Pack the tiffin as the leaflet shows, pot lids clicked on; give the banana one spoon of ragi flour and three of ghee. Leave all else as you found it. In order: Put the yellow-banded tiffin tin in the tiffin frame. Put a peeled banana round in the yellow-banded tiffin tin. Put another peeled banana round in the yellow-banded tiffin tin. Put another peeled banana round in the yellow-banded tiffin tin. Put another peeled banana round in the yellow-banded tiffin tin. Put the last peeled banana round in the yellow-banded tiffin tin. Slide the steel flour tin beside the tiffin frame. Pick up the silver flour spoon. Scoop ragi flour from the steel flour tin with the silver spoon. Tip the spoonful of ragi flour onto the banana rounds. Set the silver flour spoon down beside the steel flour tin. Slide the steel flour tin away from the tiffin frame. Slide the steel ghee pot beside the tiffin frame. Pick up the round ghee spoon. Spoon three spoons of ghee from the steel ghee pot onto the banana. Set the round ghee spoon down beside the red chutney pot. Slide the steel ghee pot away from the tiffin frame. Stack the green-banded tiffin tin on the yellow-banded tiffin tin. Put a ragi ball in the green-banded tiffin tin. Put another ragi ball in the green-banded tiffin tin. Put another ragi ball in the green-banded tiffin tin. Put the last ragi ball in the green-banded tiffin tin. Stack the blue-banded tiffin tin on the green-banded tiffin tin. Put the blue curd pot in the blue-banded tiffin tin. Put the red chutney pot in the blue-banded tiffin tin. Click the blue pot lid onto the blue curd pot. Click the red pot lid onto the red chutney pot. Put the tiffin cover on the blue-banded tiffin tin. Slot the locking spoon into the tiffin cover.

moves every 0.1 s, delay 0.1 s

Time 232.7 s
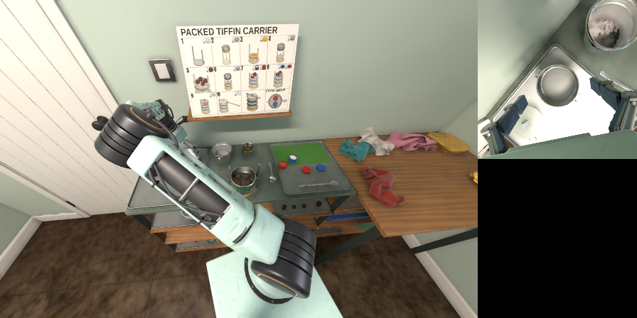C548 R434651399512597521588500452138e453551307 E480548

hold
hold
hold
hold
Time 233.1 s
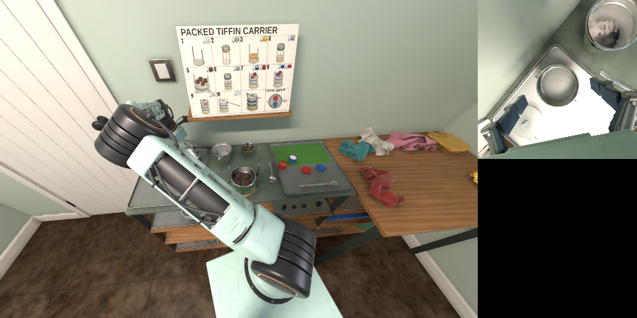C548 R434651399512597521588500452138e453551307 E480548

hold
hold
hold
hold
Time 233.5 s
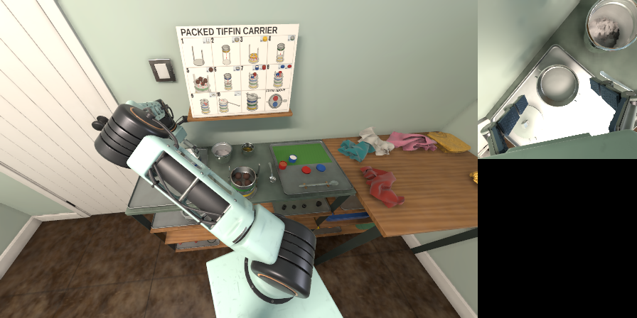C548 R434651399512597521588500452138e453551307 E480548

hold
hold
hold
hold
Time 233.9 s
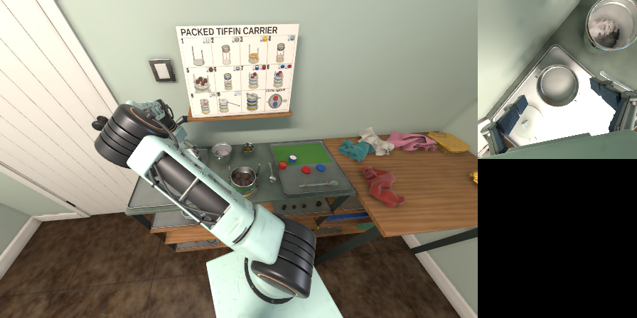C548 R434651399512597521588500452138e453551307 E480548

hold
hold
hold
hold
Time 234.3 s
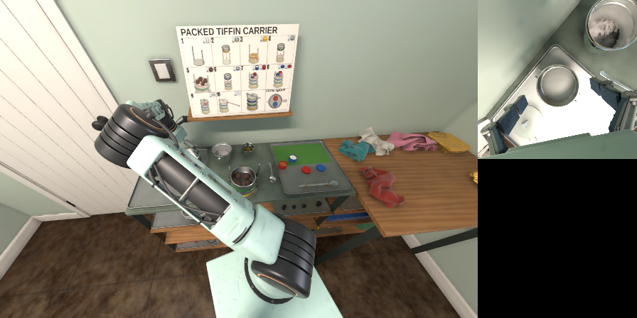C548 R434651399512597521588500452138e453551307 E480548

R500508501500501500500
R499518502500502500500
R499526502
R499528501
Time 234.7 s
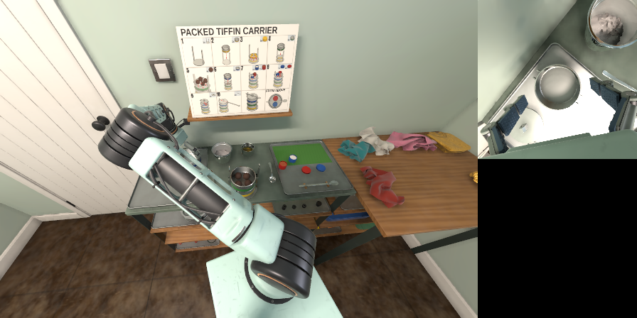C548 R434656399512597521587500450138e453553308 E480548

R500524500
R500517501
R500508500
hold
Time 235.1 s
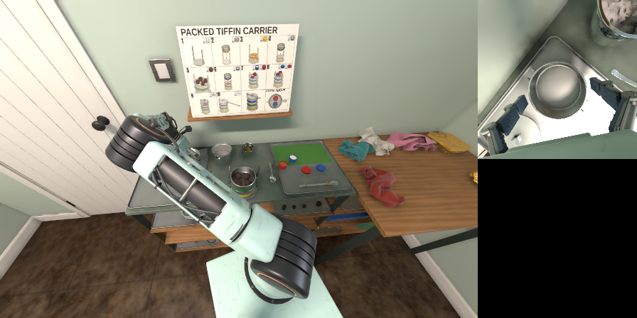C548 R434665400512597521587500450138e451558310 E480548

hold
R500500500500501500469
hold
R500500500500500500500
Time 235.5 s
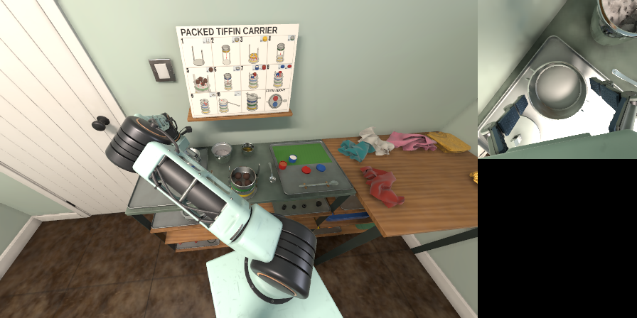C548 R434665399512597521586500449136e451559310 E480548

hold
hold
hold
R500498500
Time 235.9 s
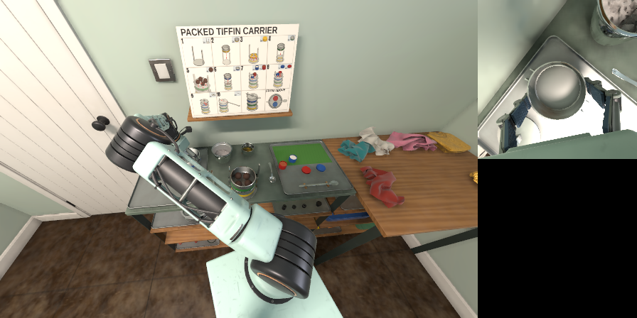C548 R434665399512597521586500450114e451559310 E480548

R500489499500501500500
R501477495500503500490
R503466485500508500500
R506462475500514500500
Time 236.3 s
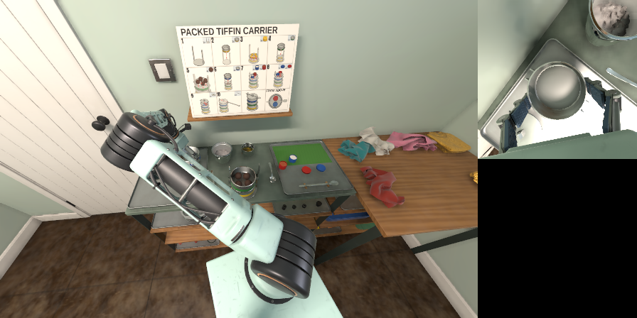C548 R434659398513597521585500447114e452556309 E480548

R510461472500517499500
R515465474500518499500e500481474
R519468476499519499500
R522470477499518499500
